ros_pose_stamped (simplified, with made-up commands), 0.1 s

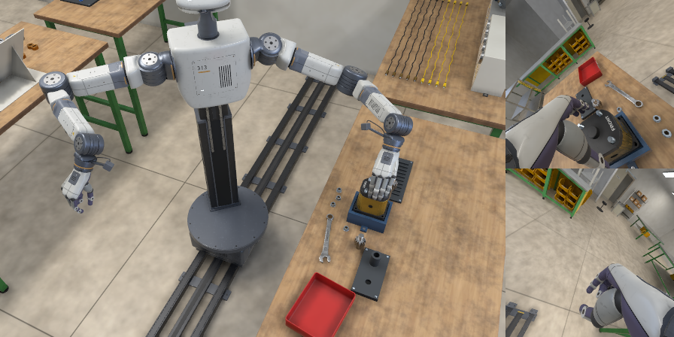R 473 -530 218, 0 0 -100, 65 -76 0, 12, tips 15 28 124, 15 66 125, 6 43 74, -10 40 66, -22 39 60. L 624 454 186, 0 0 -100, -78 63 0, 96, tips 15 10 124, 21 -103 125, 4 -104 125, -12 -104 122, -28 -102 103. Base. Camera 1525 -187 1372, -67 15 -73, 25 97 -3
right_pose: {position: {x: 0.4734, y: -0.5301, z: 0.2176}, orientation: {x: -0.938, y: -0.347, z: 0.001, w: 0.000}}
right_gripper: {position: 0.0116}
right_thumb: {thumb_x: 0.0148, thumb_y: 0.0282, thumb_z: 0.1241}
right_index: {index_x: 0.0153, index_y: 0.0664, index_z: 0.1253}
right_middle: {middle_x: 0.0064, middle_y: 0.0430, middle_z: 0.0739}
right_ring: {ring_x: -0.0098, ring_y: 0.0401, ring_z: 0.0656}
right_little: {little_x: -0.0216, little_y: 0.0390, little_z: 0.0596}
left_pose: {position: {x: 0.6245, y: 0.4543, z: 0.1857}, orientation: {x: 0.431, y: -0.902, z: -0.001, w: 0.002}}
left_gripper: {position: 0.0960}
left_thumb: {thumb_x: 0.0151, thumb_y: 0.0098, thumb_z: 0.1237}
left_index: {index_x: 0.0211, index_y: -0.1034, index_z: 0.1250}
left_middle: {middle_x: 0.0040, middle_y: -0.1039, middle_z: 0.1252}
left_ring: {ring_x: -0.0125, ring_y: -0.1043, ring_z: 0.1216}
left_little: {little_x: -0.0281, little_y: -0.1023, little_z: 0.1033}
base: {forward: 0.0000, left: 0.0000, turn_left: 0.000}

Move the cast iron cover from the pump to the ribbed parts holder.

right_pose: {position: {x: 0.4735, y: -0.5302, z: 0.2176}, orientation: {x: -0.938, y: -0.347, z: 0.001, w: 0.000}}
right_thumb: {thumb_x: 0.0149, thumb_y: 0.0280, thumb_z: 0.1241}
right_index: {index_x: 0.0152, index_y: 0.0652, index_z: 0.1253}
right_middle: {middle_x: 0.0061, middle_y: 0.0432, middle_z: 0.0736}
right_ring: {ring_x: -0.0099, ring_y: 0.0404, ring_z: 0.0649}
right_little: {little_x: -0.0214, little_y: 0.0390, little_z: 0.0597}
left_pose: {position: {x: 0.6246, y: 0.4543, z: 0.1674}, orientation: {x: 0.431, y: -0.902, z: -0.001, w: 0.001}}
left_thumb: {thumb_x: 0.0151, thumb_y: 0.0105, thumb_z: 0.1233}
left_index: {index_x: 0.0211, index_y: -0.1042, index_z: 0.1244}
left_middle: {middle_x: 0.0040, middle_y: -0.1042, middle_z: 0.1253}
left_ring: {ring_x: -0.0126, ring_y: -0.1049, ring_z: 0.1215}
